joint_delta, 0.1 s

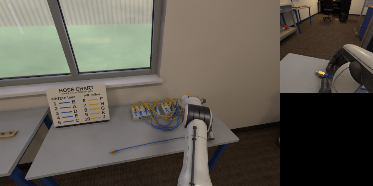R joints 27 62 61 -72 106 147, 537 -461 4, -4 -52 -85, -100 7 0, 10, tips 25 44 155, 25 89 157, 9 61 105, -14 57 93, -30 56 85. Torso joints 469. Base. Camera 30 139 775, 82 -15 -56, -18 -98 0

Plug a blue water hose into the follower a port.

R500500500500500500494t500505500i501495500m500500500l500500500 B500500500
